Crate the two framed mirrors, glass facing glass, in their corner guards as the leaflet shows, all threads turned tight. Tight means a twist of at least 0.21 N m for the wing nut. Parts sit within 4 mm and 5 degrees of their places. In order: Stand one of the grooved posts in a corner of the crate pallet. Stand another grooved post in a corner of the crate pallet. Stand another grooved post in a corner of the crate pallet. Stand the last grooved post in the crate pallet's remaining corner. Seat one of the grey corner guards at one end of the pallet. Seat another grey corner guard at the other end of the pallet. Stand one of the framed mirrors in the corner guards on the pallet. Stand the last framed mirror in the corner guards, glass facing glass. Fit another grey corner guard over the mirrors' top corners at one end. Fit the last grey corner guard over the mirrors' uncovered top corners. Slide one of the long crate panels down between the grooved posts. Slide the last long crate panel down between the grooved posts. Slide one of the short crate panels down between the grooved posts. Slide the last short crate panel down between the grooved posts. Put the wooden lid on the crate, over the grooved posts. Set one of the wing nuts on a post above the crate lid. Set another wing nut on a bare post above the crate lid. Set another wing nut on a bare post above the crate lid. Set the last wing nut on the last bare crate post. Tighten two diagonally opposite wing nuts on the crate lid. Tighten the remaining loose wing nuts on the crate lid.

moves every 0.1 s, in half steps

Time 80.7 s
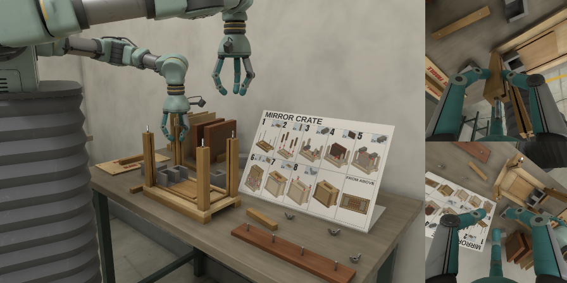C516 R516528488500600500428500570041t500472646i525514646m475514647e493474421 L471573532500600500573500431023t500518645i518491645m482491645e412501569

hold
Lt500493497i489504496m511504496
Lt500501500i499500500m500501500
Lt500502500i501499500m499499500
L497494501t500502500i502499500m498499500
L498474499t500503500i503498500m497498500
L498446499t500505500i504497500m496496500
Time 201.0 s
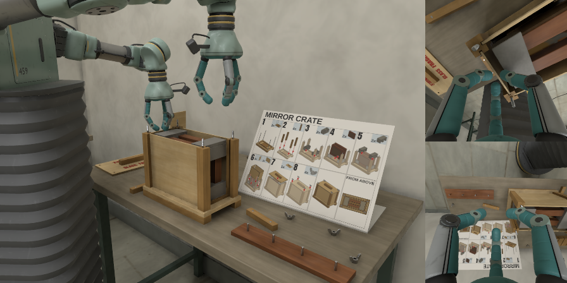C516 R506528444500600500469500595041t500472646i525514646m475514647e453474397 L459561521505600497573494432017t500517646i514492646m486491646e435508589

R460498465 L498454506
R430498441 L498454544502498501500
R405498419 L497468587t500499500
R386498405 L495488626501498503500
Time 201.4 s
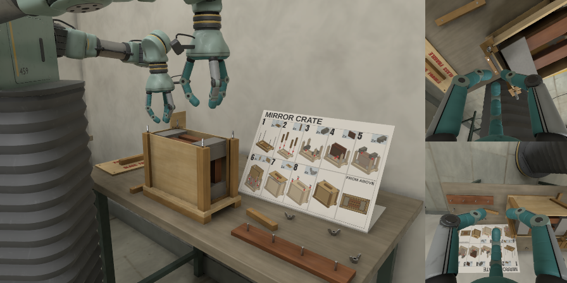C516 R496528436501600500469500595041t500472646i525514646m475514647e449475383 L460555528505600498573495432018t500518647i515491647m486491647e431503594

R379496403 L495498648501498503500
R384496407 L496504657501498503500
R397498416 L498506658503496503500
R423500437 L498506658
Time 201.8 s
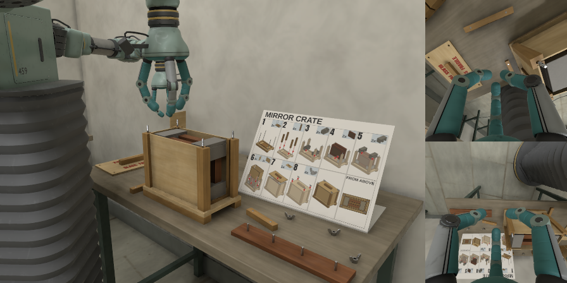C516 R476528420501600500469500595041t500472646i525514646m475514647e436476361 L459555555503600498574497433018t500517647i515491647m486491647e411499609

R448500457 L499506656503496503500
R472498477 L498506658
L498506658
L496504657502498501500
